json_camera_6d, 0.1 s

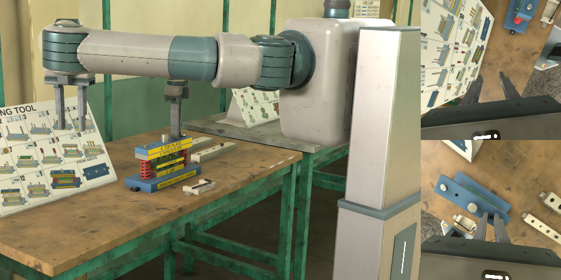R -114 -21 1833, -2 97 24, 19 -23 95, 18. L -387 -39 1540, -2 97 25, 98 7 -17, 49. Base. Camera 579, 3 -97 -24
{"right": {"position": [-0.114, -0.021, 1.833], "rotation": [-0.982, -0.068, 0.177, 0.189, -0.232, 0.954], "gripper": 0.018}, "left": {"position": [-0.387, -0.039, 1.540], "rotation": [0.187, -0.238, 0.953, 0.982, 0.069, -0.175], "gripper": 0.049}, "base": [0.000, 0.000, 0.000]}

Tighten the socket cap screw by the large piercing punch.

{"right": {"position": [-0.114, -0.021, 1.834], "rotation": [-0.982, -0.068, 0.176, 0.188, -0.232, 0.954], "gripper": 0.018}, "left": {"position": [-0.387, -0.039, 1.540], "rotation": [0.186, -0.238, 0.953, 0.982, 0.069, -0.175], "gripper": 0.049}, "base": [0.000, 0.000, 0.000]}
